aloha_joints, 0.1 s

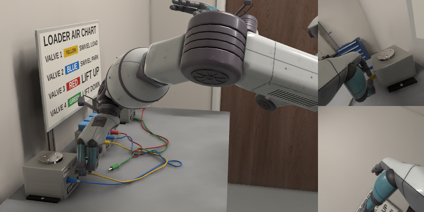R joints 72 57 3 140 30 -59 126, 653 -287 449, 71 70 13, 66 -71 23, 119, tips 21 -14 152, 30 130 154, 6 130 155. L joints 151 26 -129 87 -97 105 -32, 837 279 37, 8 24 -97, 9 -97 -24, 0, tips 24 -43 133, 27 -72 136, 9 -55 79. Torso joints 274. Camera 485 1062 488, 19 -94 -30, -98 -20 0
[2.634, 0.448, -2.258, 1.526, -1.695, 1.829, -0.553, 0.00, 0.024, -0.043, 0.133, 0.027, -0.072, 0.136, 0.009, -0.055, 0.079, 1.257, 0.995, 0.056, 2.441, 0.517, -1.031, 2.201, 1.00, 0.021, -0.014, 0.152, 0.030, 0.130, 0.154, 0.006, 0.130, 0.155, 0.274]

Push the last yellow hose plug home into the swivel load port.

[2.644, 0.463, -2.258, 1.576, -1.700, 1.830, -0.535, 0.00, 0.026, -0.055, 0.128, 0.029, -0.061, 0.130, 0.009, -0.054, 0.090, 1.257, 0.995, 0.056, 2.440, 0.516, -1.031, 2.200, 1.00, 0.021, -0.014, 0.152, 0.030, 0.130, 0.154, 0.006, 0.130, 0.155, 0.274]
